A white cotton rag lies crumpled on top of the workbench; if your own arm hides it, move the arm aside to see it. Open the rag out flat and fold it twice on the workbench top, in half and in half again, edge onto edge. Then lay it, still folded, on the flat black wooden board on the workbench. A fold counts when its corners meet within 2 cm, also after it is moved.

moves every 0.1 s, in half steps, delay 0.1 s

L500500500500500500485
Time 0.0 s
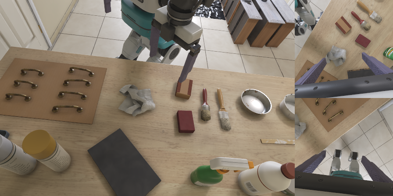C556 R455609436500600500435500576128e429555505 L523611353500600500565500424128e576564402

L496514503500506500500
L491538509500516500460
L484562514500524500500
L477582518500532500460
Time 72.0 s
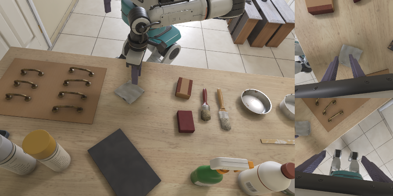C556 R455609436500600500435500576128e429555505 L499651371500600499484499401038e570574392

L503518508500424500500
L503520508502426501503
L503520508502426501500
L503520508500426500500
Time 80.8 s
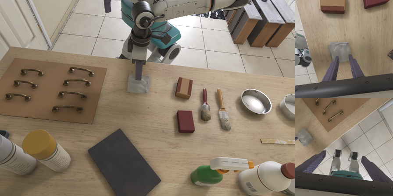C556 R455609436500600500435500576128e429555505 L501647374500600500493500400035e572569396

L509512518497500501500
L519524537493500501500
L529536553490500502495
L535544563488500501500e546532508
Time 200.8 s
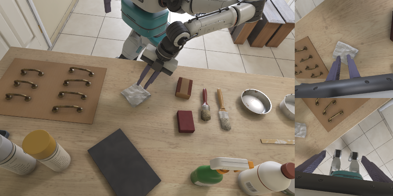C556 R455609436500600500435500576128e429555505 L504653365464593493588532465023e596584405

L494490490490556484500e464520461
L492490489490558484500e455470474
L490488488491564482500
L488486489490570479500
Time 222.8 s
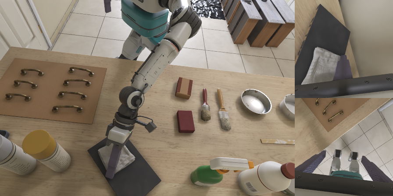C556 R455609436500600500435500576128e429555505 L480661277478568430480426435000e536588381

hold
hold
hold
hold
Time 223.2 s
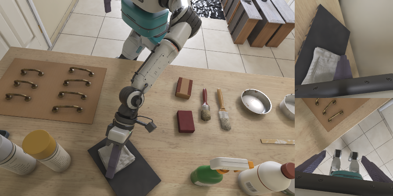C556 R455609436500600500435500576128e429555505 L480661277478568430480426435000e536588381

hold
L502494501
L501478503
L503464508
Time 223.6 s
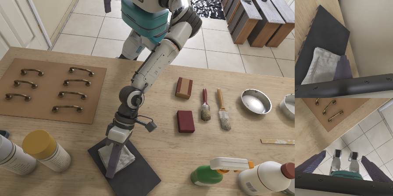C556 R455609436500600500435500576128e429555505 L481660277478568430480427435000e536588381

L505458516500500500510
L509452527500500500509
L511448535501500498522
L516450540506504497500
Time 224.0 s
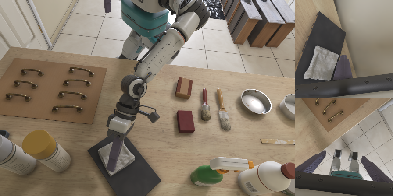C556 R455609436500600500435500576128e429555505 L482650281478568430480427435000e540581383

L519458541512508495540
L522468541517512493535
L523474543521518490540
L526478545524520488540
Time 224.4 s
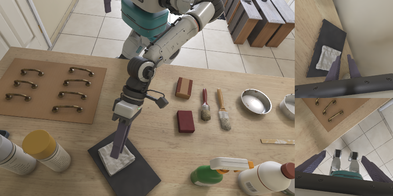C556 R455609436500600500435500576128e429555505 L486642290476575439472434430036e550575386

L526478545524520488540
L523478546523518490524
L523480543521518490514
L519482532518514491500
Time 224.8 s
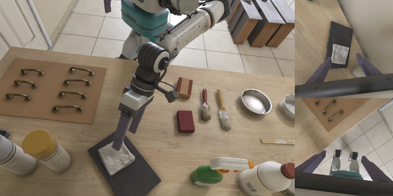C556 R455609436500600500435500576128e429555505 L492637301475587457456450425099e557576387

L515488523514510494500
L507496513
L503500504
hold
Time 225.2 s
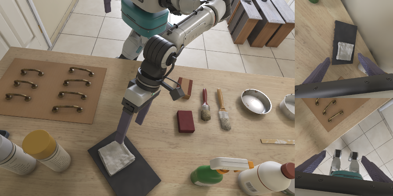C556 R455609436500600500435500576128e429555505 L495634305476591465449458425100e557575387

hold
hold
hold
hold
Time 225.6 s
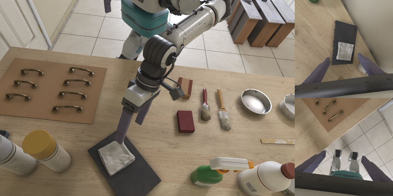C556 R455609436500600500435500576128e429555505 L495634305476591465449458425100e557575387

hold
hold
hold
hold
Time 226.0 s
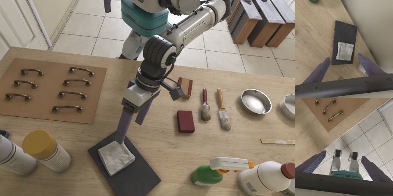C556 R455609436500600500435500576128e429555505 L495634305476591465449458425100e557575387

hold
hold
hold
hold
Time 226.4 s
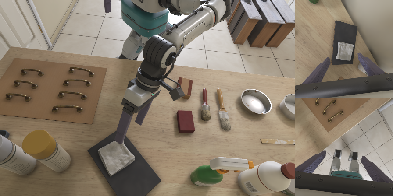C556 R455609436500600500435500576128e429555505 L495634305476591465449458425100e557575387

hold
hold
hold
hold
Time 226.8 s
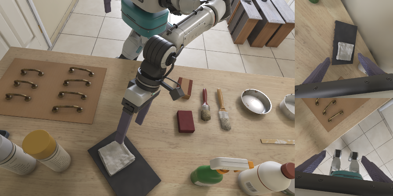C556 R455609436500600500435500576128e429555505 L495634305476591465449458425100e557575387

done
